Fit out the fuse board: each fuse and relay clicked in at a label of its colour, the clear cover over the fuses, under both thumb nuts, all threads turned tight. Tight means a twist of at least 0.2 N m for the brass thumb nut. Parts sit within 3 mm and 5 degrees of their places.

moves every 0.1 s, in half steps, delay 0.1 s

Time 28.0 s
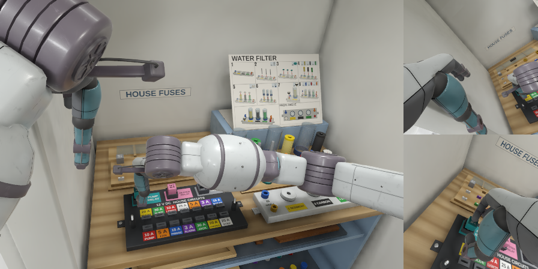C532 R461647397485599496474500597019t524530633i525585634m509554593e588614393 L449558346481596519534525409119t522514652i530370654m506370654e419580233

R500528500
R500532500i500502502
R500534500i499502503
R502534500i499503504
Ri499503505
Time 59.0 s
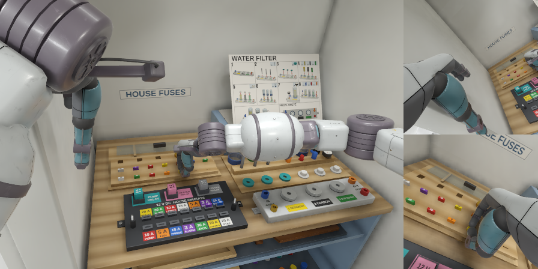C532 R491655438484599501474495596000t524546634i527567636m509555593e622592409 L449558346481596519534525409119t522514652i530370654m506370654e419580233

Rt501503499i501496499m500499496
R500496500i500496498m500500496
R500486500500502498500t500504498
R496472493t501505498i501495498
R492458481498502500500t500506497i501494497m500500499
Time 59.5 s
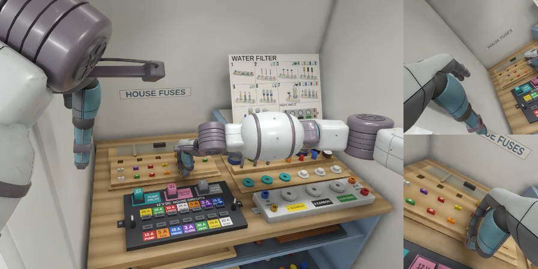C532 R491654438484599501475495597000t524546633i528566635m509554587e622592410 L449558347481596519534525409119t522514652i530370654m506370654e419580233

R482454459t500507497m500500499e484478504
R475454438498502500500
R464462416498502499500t501508496i502493496m500500498
R459474403
R455484395498502499500t501509496i502491495e440500489
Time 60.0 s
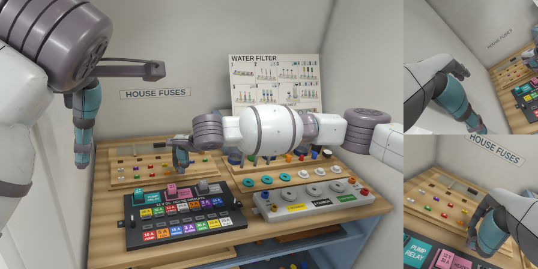C532 R486643426484599500476496597000t524546633i528566636m509555586e616588410 L449558347481596519534525409119t522514652i530370654m506370654e419580233

R457494393498502499500e435500486
R458500397498502499500t501510495i501490494m500500499e434506482
R460508398496502499500e433514478
R464514408t501512494i501489493m500501498e437516477
R467520419498502500500e446518478
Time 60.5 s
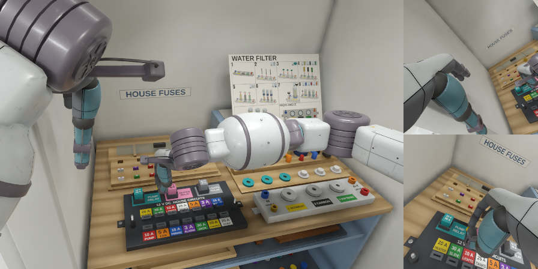C532 R475642400484599498478498598000t524546633i529566636m509554584e600589406 L449558346481596519534525409119t522514652i530370654m506370654e419580233

R473524436498502500500
R481528453t502513493i502488492m500500498
R489530472498502499500
R495526487498502500500t502514493i501486492m500500498
R500516498498502500500t504515492
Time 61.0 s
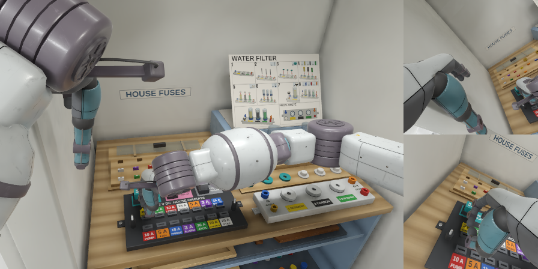C532 R468648385484599497480500598000t523547634i536564635m509555581e590595401 L449558346481596519534525409119t522514652i530370654m506370654e419580233

hold
R500502500
hold
Ri503486490m500500499
R500500502497500497500
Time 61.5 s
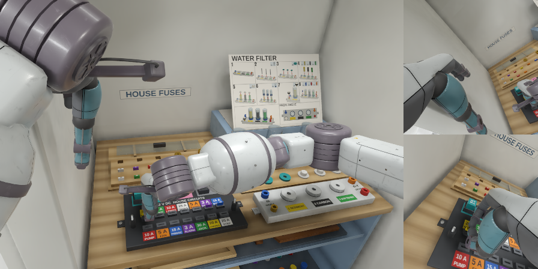C532 R468650384484599496481501598000t523546634i527566636m509555580e590596401 L449558347481596519534525409119t522514652i530370654m506370654e419580233

R500504502491500490500
R500506502489500488500
R500508500
R500512500e498498500
R500516500
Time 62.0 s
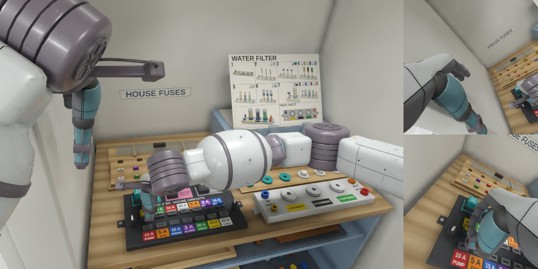C532 R469651385490599491481507598000t524546635i529565636m509555579e589596400 L449558347481596519534525409119t522514652i530370654m506370654e419580233

R498518500t504517490i502488493
R498516500
R498514500i502490496
R500516500
R500516500
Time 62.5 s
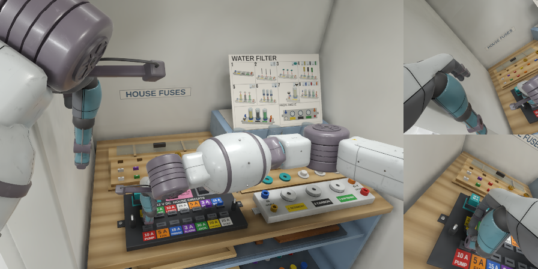C532 R468654385490599491481507598000t524546635i528563633m509555579e588597400 L449558346481596519534525409119t522514652i530370654m506370654e419580233

hold
hold
hold
R498506500t503518489i501492497
R498498500
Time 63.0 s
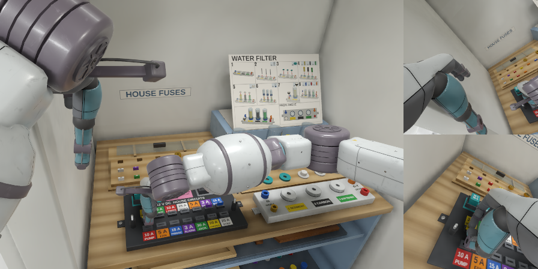C532 R468654384489599491481507598000t525545635i529562632m509555579e589597400 L449558346481596519534525409119t522514652i530370654m506370654e419580233

R498488500
R498478500
R500470500
R500470498e497480505
R500474500e497480505
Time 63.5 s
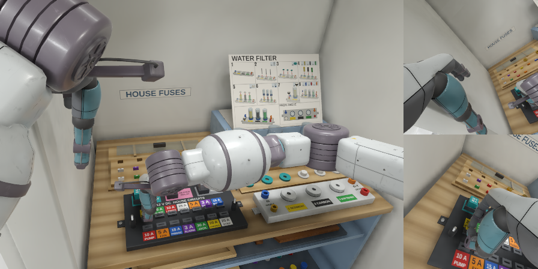C532 R468651385490599491481507598000t525546635i528563633m509555579e588596400 L449558347481596519534525409119t522514652i530370654m506370654e419580233

R498480500t504519488i502491497
R500488500
hold
hold
hold
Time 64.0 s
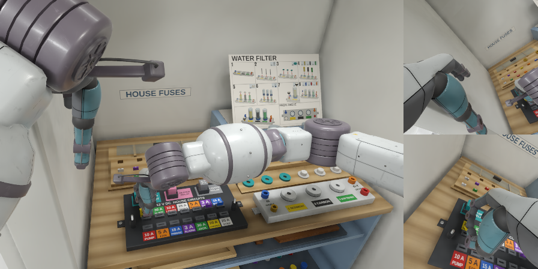C532 R468646384490599491481507598000t524546635i534561633m509555579e588593401 L449558347481596519534525409119t522514652i530370654m506370654e419580233

R500492500
R500482500
R500478500t505519487i496492497
R500482502
R498486509500498498500
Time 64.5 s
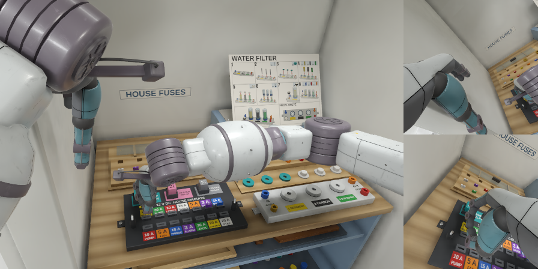C532 R468643384490599491481507598000t524546635i533561633m509555579e588592401 L449558347481596519534525409119t522514652i530370654m506370654e419580233

R499488521499494494500t505521486i499490495
R498492537498490492500
R498494554500488492500e510476510
R500494570500486492500e515474513
R499494584500486492500e517474512
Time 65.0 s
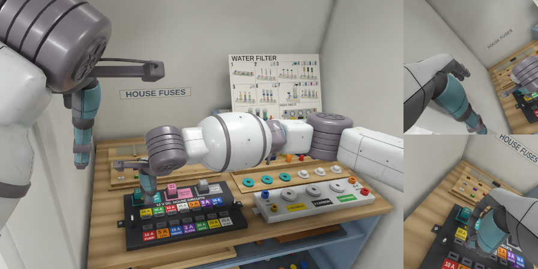C532 R468641391495599490476509597000t525548635i530563635m509555579e588588402 L449558346481596519534525409119t522514652i530370654m506370654e419580233

R500496598500484490500t501514492i501487491e517478510
R500496609500484490500t500510495i500489493e512478507
R499498611500482490500t500507496i500492494m500500502e508480506
R499500611502482489500t501506497i501493495m500500503e501480504
R499502611502482489500t501500500i499502500m500499507e492484500
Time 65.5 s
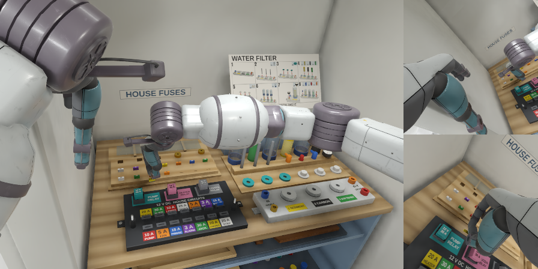C532 R469640416506599489463513592000t524551633i528563636m509555579e591582405 L449558347481596519534525409119t522514652i530370654m506370654e419580233

R499500611502484489500t501501500i500501500m500499508e487484497
R500502605504484491500t501503499i500498498m499499507e480486494
R500504597504484491500t502508496i502493495m500500502e480488492
R499504586504484491500i502492495m500500498
R499508574504484491500t502509496i502492495m500500497
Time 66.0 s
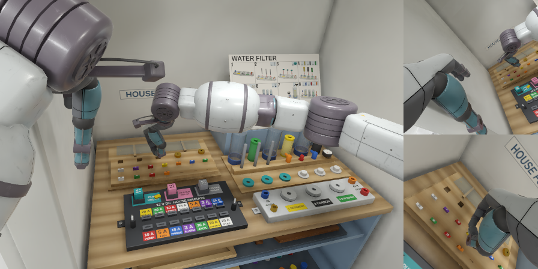C532 R469640443518598492451516586000t523551633i528565636m509554589e587578403 L449558347481596519534525409119t522514652i530370654m506370654e419580233

R497506560504486493500t501505498i500495497m500500496
R499506548504488493500t501501500i500499499m500500496
R499508533504488493500t501500500m500501497
R499510521505490495500t501500499m500501500
R498514509503494497500m500500501
